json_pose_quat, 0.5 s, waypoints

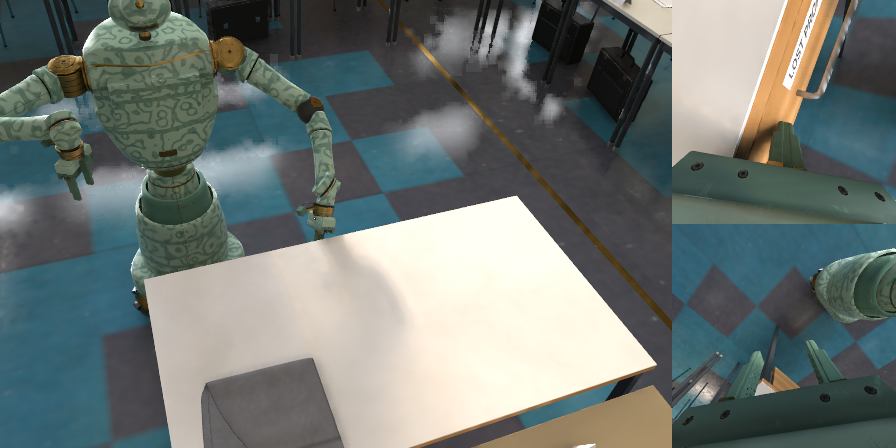R 404 -252 993, 2 0 -100, -87 50 -2, 60. L 599 386 736, 47 -28 -84, -88 -14 -45, 0. Base. Camera 1845 -30 2150, -67 25 -70, 32 95 4
{"right": {"position": [0.404, -0.252, 0.993], "rotation": [0.007, -0.501, 0.866, -0.005], "gripper": 0.060}, "left": {"position": [0.599, 0.386, 0.736], "rotation": [0.060, -0.701, 0.654, -0.276], "gripper": 0.000}, "base": [0.000, 0.000, 0.000]}

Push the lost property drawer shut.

{"left": {"position": [0.602, 0.386, 0.736], "rotation": [0.058, -0.702, 0.655, -0.275]}}
